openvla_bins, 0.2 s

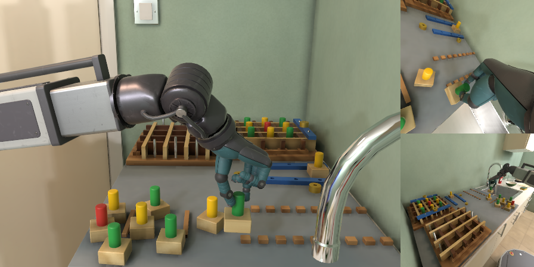R 71 113 675, 0 96 29, 87 -14 47, 1, tips 15 30 122, 16 61 122, 7 32 74, -8 28 68, -17 30 58. Base. Camera 1338, 1 -96 -29

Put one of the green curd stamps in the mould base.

124 102 151 128 128 128 0 128 128 128 128 128 128 128 128 127 128 128 126 128 128 127 128 128 128
